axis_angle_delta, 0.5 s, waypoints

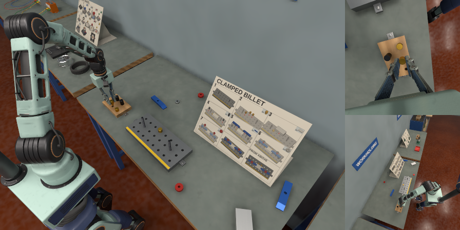R 464 222 76, 1 0 -100, -97 23 -1, 20. Base. Camera -47 -609 869, 54 43 -73, 56 -82 -7

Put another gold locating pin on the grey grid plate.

position: -2.0 -16.5 8.5; rotation: -0.97 -0.18 -0.14 0.3; gripper: 0.0
